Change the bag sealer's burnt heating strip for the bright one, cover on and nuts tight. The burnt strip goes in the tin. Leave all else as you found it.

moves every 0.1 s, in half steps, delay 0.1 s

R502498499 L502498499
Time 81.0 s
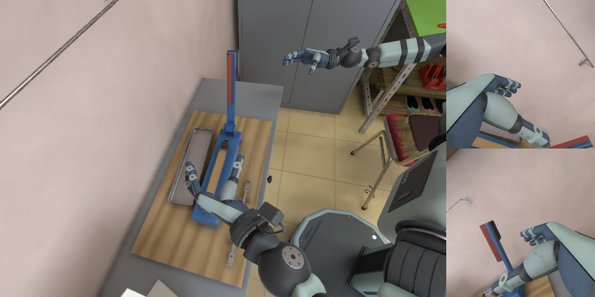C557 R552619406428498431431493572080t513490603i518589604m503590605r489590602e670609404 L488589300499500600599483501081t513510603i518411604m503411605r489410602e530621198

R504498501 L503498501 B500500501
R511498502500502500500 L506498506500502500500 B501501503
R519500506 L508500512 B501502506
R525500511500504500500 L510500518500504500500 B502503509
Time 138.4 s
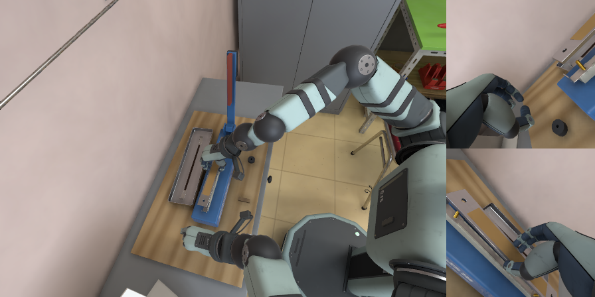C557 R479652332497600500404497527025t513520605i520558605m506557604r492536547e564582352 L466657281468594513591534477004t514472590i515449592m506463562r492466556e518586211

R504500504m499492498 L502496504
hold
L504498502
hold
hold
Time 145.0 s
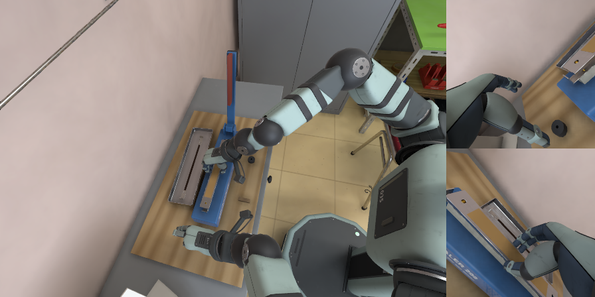C557 R479658332497600501403497526025t513520605i520558605m505558605r492536547e563584352 L466657281468594513591534477081t512510603i520411604m505410605r492466556e518586212

hold
R502500502500498500500
R502500502
R502502502
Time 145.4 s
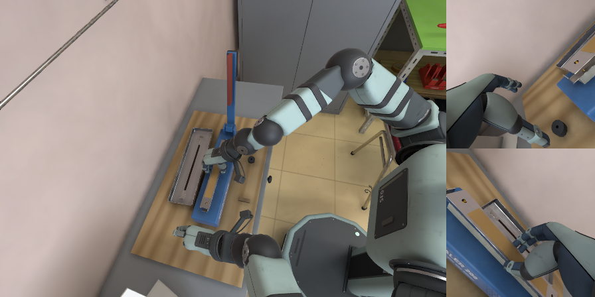C557 R479658332498600501403498525025t513520605i520558605m505558605r492536547e563584353 L466656281468594513591534477081t512510603i520411604m505410605r492466556e518586212

hold
hold
R504500500
hold
hold
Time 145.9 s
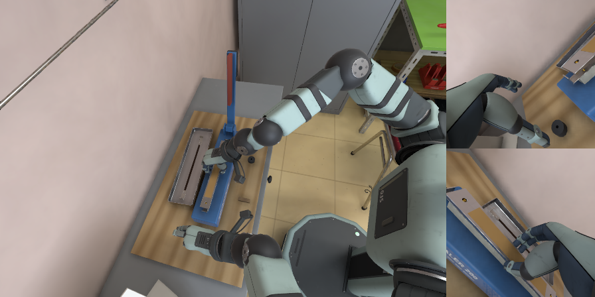C557 R479659332498600501403497525025t513520605i520558605m505558605r492536547e563584353 L466656281468594513591534477081t512510603i520411604m505410605r492466556e518586212

R502500502
R502506502
R502510500
R504512500
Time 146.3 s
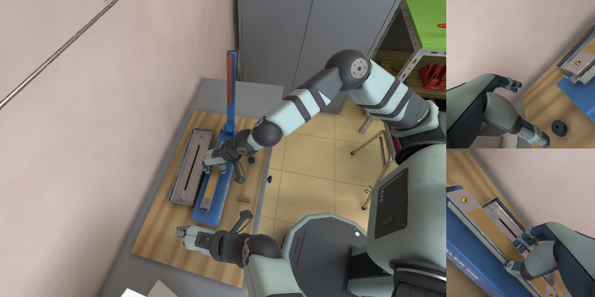C557 R479660332498600501403498525025t513520605i520558605m505558605r492536547e562585353 L466656281468594513591534477081t512510603i520411604m505410605r492466556e518586212

R504512500
R502508502
hold
hold
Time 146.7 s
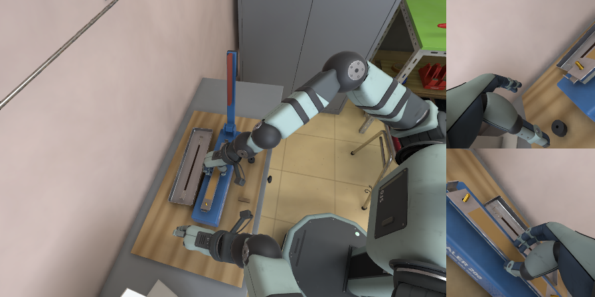C557 R479662332497600501403497525025t513520605i520558605m505558605r492536547e562586353 L466656281468594513591534477081t512510603i520411604m505410605r492466556e518586212

Rt501514496i499493498m500493497 Lt500499501i500502501m500502500
R504500502500498500500t500505499i500498499m500498499 L502498502500498500500t500496501i500505501m500505500
Rt500499500i500501500m500501500 Lt500492501i500508501m500508500
R502500502500498500500 L504498502500498500500t500489501i500510500m500510500
Rt500499500i500501500m500501500 Lt500490501i500510500m500511500
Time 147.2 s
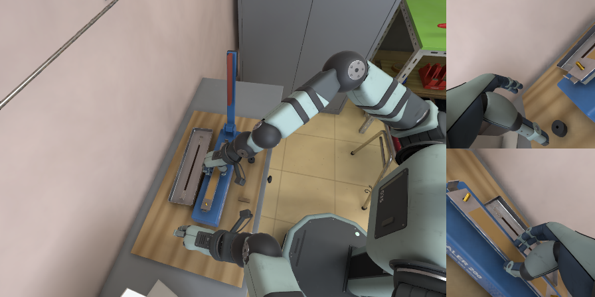C557 R479662332498600501403498524027t513519605i520559605m505559605r492536547e562586353 L466656281468594513591534478079t512507604i520417606m505415605r492466556e518586212

R504496500500498500500 L504502500500498500500i500510499m500511500
R504476500t500497500i500503500m500503500 L506516500500496498500t500496499i500510500m500511500
R506456504t500493500i500506500m500506500r500499502 L508532499500496496500t500497498i500504500m500505500
R529452516500498504500i500506500m500506500r500499504 L508540497500496496500t500494499i500504500m500505500
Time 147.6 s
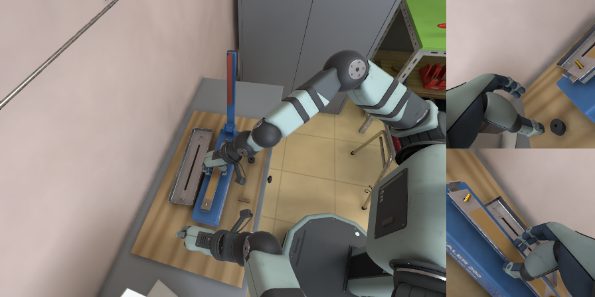C557 R479659332498600501403498523031t513517605i520561605m505561605r492536547e563583353 L466659281469594512592533480053t512496605i520431605m505430605r492466556e517586214

R554458530500494504500t500496500r500499504 L506540500500496496500t500492500i500503500m500504500
R571476545500490506500i500501500r500499505 L506524502t500498500r500500499
R582498550503488508500r500499504 Li500501500m500501500r499500500
R584518550503486508500r500499504 Lt500498500m500501500r499500500
